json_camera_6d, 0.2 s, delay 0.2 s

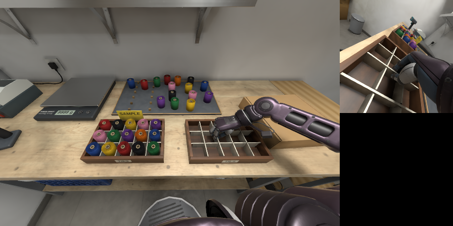R 198 104 482, -14 70 70, -99 -12 -7, 0, tips 12 34 103, 21 43 106, 5 44 104, -9 36 47, -19 35 43. Base. Camera 461, 0 -68 -73
{"arm": {"position": [0.198, 0.104, 0.482], "rotation": [-0.029, 0.702, -0.712, -0.990, -0.116, -0.075], "gripper": 0.000, "thumb": [0.012, 0.034, 0.103], "index": [0.021, 0.043, 0.106], "middle": [0.005, 0.044, 0.104], "ring": [-0.009, 0.036, 0.047], "little": [-0.019, 0.035, 0.043]}, "base": [0.000, 0.000, 0.000]}

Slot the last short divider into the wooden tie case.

{"arm": {"position": [0.198, 0.105, 0.483], "rotation": [-0.029, 0.702, -0.712, -0.990, -0.117, -0.076], "gripper": 0.000, "thumb": [0.014, 0.049, 0.097], "index": [0.018, 0.033, 0.102], "middle": [0.005, 0.037, 0.101], "ring": [-0.009, 0.036, 0.046], "little": [-0.018, 0.035, 0.043]}, "base": [0.000, 0.000, 0.000]}
